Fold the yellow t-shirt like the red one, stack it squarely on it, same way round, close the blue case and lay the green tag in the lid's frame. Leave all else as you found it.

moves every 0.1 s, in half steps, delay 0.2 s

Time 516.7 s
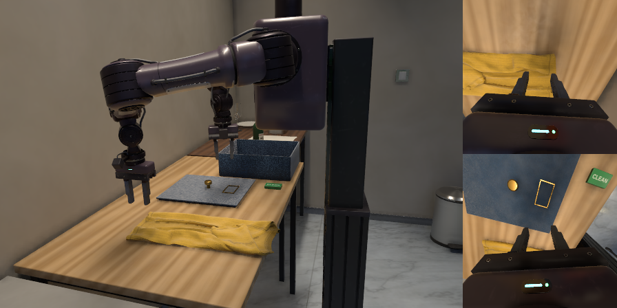C516 R486598574500600500600500503046e529498623 L424608499500600500405500531045e446513434

R441514466499508502500e422496467 L490506502
R441514466499510502500 L493506501
R440514463499510502500 L493506501
R440516463500510500500 L492506503
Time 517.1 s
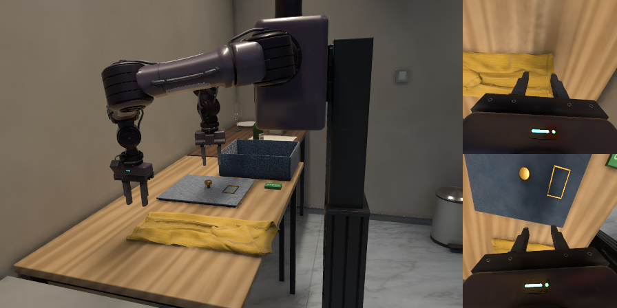C516 R473601567500600499600500497046e513497617 L422609500500600501405500531045e446514435

R438516464500510500500 L492506503
R438516464499508502500 L492506503
R438514462499508502500 L492508503
R442516464500510500500 L494506504503500499500
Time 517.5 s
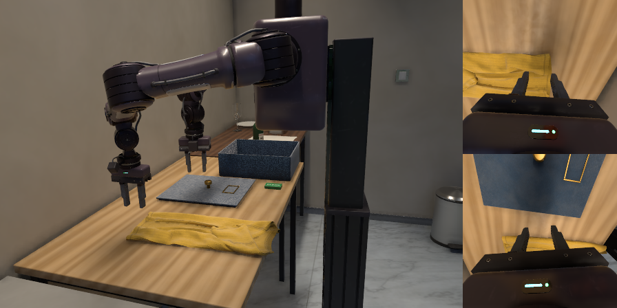C516 R459605559500600499599500489046e499500608 L420611501500600501405500531045e446515438

R441514466502510501500 L494506504
R441514466499510502500 L494506504
R441514466499508502500e456514446 L494506504
R446514470500508500500e461512444 L492504503
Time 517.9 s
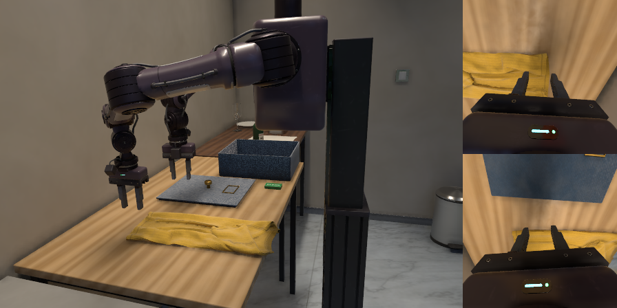C516 R445609551500600499598500482046e489504598 L417613502501600502405500531045e446516439

R447514471499508502500 L492504503
R450514470499508502500 L494504504
R454512472501508503500 L496504504
R457510474502506501500 L496504503
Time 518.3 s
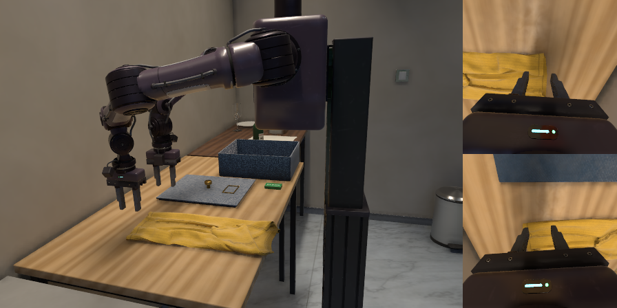C516 R433612545500600498597500476046e482507587 L415614503501600502405500531045e446517441

R461508476500506500500 L495504502
R464508477499506502500 L496504503
R469508482499504502500 L499502502
R482504491 L500500500
